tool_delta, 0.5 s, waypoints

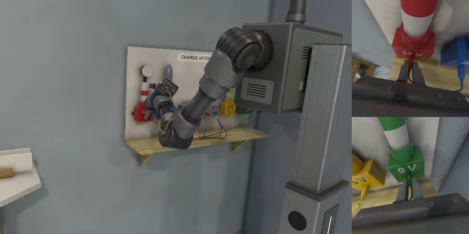R 472 315 1744, -44 50 74, 86 0 51, 11. L -114 315 1383, -43 75 50, 84 14 52, 11. Base. Camera 446, 1 22 98, 100 -6 0

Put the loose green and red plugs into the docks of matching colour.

R499499499500501500513 L499500499500500500513 B500500500
